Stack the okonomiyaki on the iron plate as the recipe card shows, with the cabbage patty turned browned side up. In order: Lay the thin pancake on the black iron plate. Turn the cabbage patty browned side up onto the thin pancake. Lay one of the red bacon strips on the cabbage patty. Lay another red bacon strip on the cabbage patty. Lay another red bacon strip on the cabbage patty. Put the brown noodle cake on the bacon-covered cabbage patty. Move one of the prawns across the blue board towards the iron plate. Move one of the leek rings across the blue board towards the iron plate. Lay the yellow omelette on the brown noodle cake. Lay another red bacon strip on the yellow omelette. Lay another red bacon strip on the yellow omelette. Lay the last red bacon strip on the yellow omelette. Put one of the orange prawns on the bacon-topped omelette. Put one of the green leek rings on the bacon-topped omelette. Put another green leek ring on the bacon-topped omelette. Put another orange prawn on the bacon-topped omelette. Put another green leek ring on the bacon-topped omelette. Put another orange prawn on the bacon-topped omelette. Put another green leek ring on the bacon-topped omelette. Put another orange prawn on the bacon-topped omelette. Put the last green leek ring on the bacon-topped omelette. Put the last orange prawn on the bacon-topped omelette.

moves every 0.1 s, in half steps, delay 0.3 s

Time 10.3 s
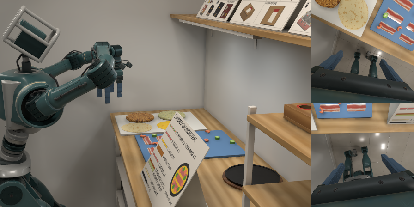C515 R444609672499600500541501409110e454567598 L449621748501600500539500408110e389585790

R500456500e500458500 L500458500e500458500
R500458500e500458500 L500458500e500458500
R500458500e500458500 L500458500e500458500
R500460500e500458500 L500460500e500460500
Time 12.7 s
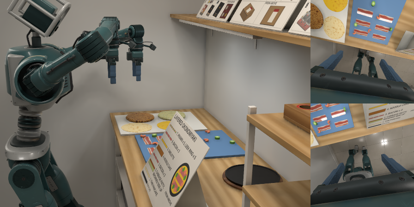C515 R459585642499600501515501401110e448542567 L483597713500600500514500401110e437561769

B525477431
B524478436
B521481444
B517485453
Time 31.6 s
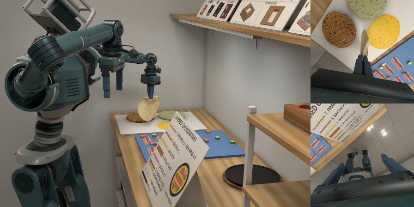C515 R464585592500600501476501403110e426542527 L492639793500600500570500429003e420575775

hold
hold
hold
hold
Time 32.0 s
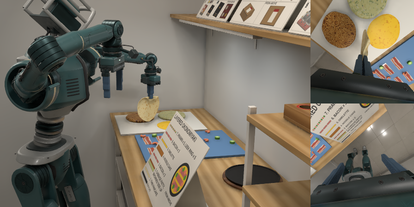C515 R464585592500600501476501403110e426542527 L492639793500600500570500429003e420575775

hold
hold
hold
hold
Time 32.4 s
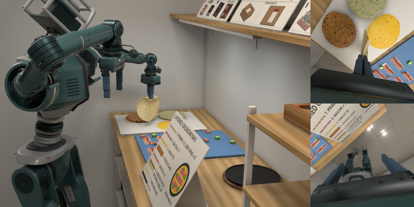C515 R464585592500600501476501403110e426542527 L492639793500600500570500429003e420575775

hold
B500500499
B501499493
B502498482
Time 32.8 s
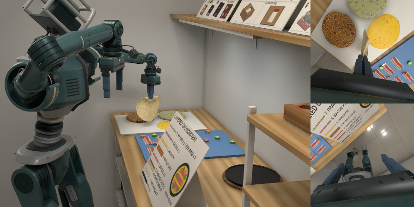C515 R464585592500600501476501403110e426542527 L492639793500600500570500429003e420575775

B504496469
B505495457
B507493447
B508492439
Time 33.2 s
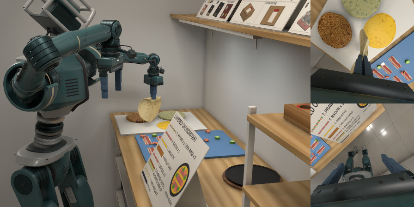C515 R462585587500600501471500404110e421542524 L500640787500600500566500425003e428575772

B508492433
B508491428
B509490425
B509490425
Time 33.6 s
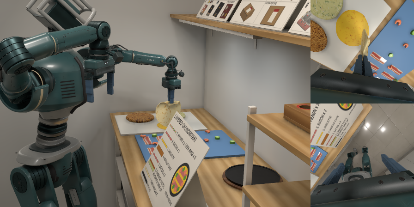C515 R453585572500600501454501411110e400542517 L527639761500600500551500414003e453575760

B509491427
B508492430
B507492435
B507493443
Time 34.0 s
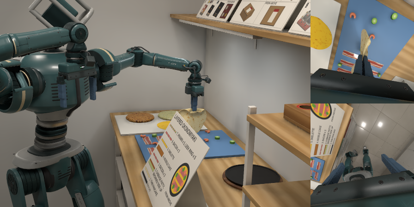C515 R437585555500600501435501424110e373542514 L552639722500600500530500405003e480575739

B506494453
B505495463
B503497474
B501499486
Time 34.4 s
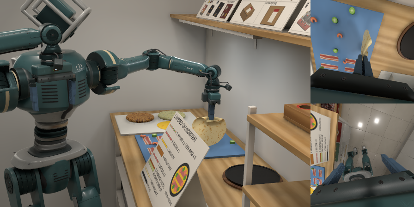C515 R422585545500600501422501437110e352542516 L566639689500600500513500401003e497575718

hold
hold
hold
hold
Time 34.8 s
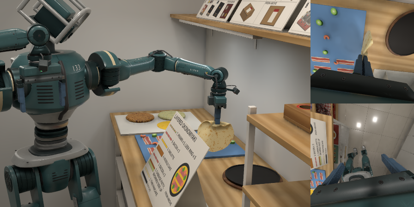C515 R417585543500600501419501441110e346542518 L568639679500600500508500400003e502575712

hold
hold
hold
hold
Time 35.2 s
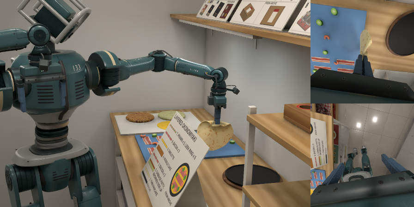C515 R417585543500600501419501441110e347542518 L568639680500600500508500400003e501575712

hold
hold
hold
hold
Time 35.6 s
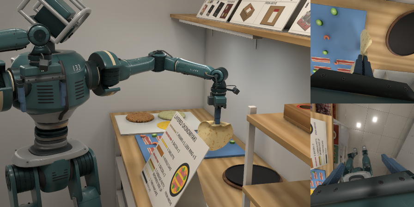C515 R417585543500600501419501441110e347542518 L568639679500600500508500400003e501575712

hold
hold
hold
hold
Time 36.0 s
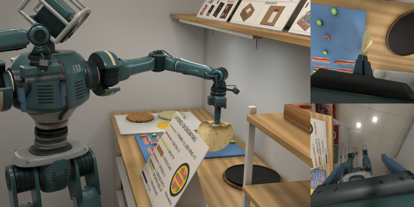C515 R417585543500600501419501441110e347542518 L568639679500600500508500400003e501575712

hold
hold
hold
hold
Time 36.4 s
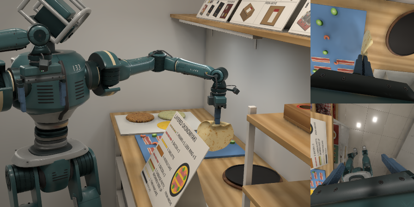C515 R417585543500600501419501441110e347542518 L568639679500600500508500400003e501575712

hold
hold
hold
hold
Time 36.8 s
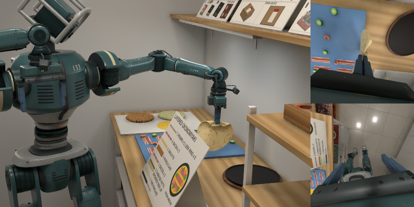C515 R417585543500600501419501441110e347542518 L568639679500600500508500400003e501575712

hold
hold
hold
hold
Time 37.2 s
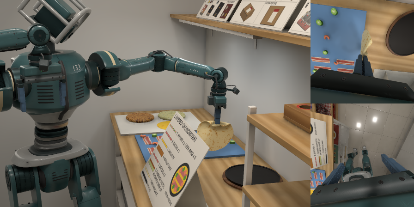C515 R417585543500600501419501441110e347542518 L568639679500600500508500400003e501575712

hold
hold
hold
hold
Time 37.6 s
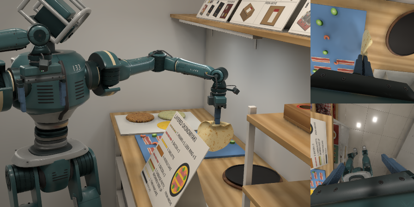C515 R417585543500600501419501441110e347542518 L568639679500600500508500400003e501575712

hold
hold
hold
hold
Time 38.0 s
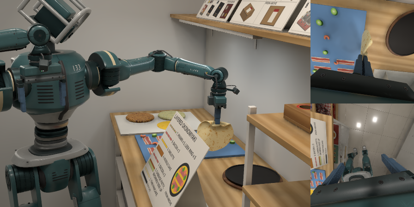C515 R417585543500600501419501441110e347542518 L568639679500600500508500400003e501575712

hold
hold
hold
hold
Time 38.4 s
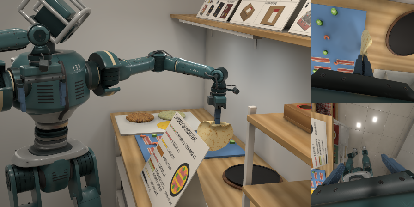C515 R417585543500600501419501441110e347542518 L568639679500600500508500400003e501575712

hold
hold
L522502480500502496500
L546506458500502490500
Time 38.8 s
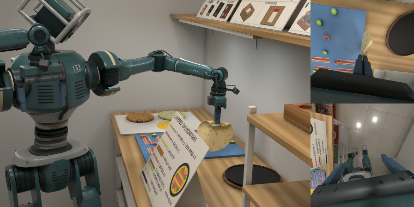C515 R417585543500600501419501441110e347542518 L568639679500600500508500400003e501575712

L562508440500504486500
L570508434500504486500
L574508432502504484500
L572510432502504484500
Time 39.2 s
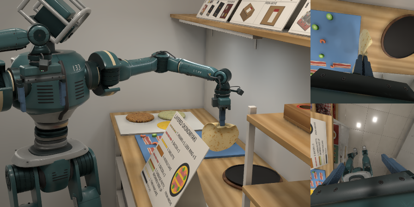C515 R418585543500600501419501441110e347542518 L577640672506600500506500400003e508576706

L562514432502504486500
L548520436504502488500
L530528444506502492500
L514532450506500496500
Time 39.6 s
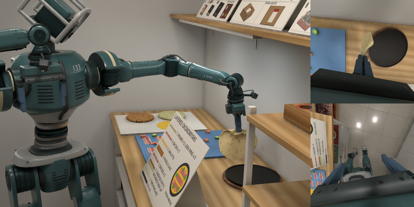C515 R418585543500600501419501441110e347542518 L592643656516599501503500400003e518579692

L504536454504500498500
L500538456504500500500
L500538458506500500500
L502540458e514512458
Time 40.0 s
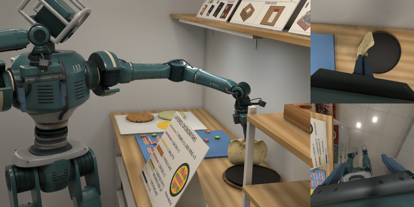C515 R417585543500600501419501441110e347542518 L596650645520598505503504400003e524582682

L502540458504500500500e514510454
L502538458504500500500
L500536456
L500536454
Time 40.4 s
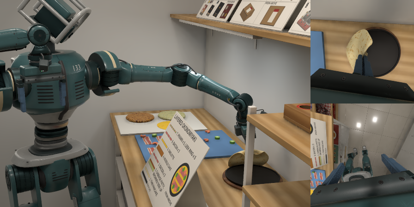C515 R417585543500600501419501441110e347542518 L597659635520598508503508400003e527585672

L500534452496500500500
L500532452494500500500
L502528452492500498500
L502524456490502500500
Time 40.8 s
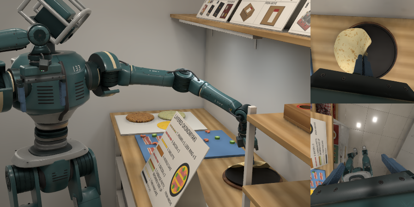C515 R417585543500600501419501441110e347542518 L597667625519598508503508400003e528589662

L502522468492502500500
L500520482494500500500
L500512492
hold
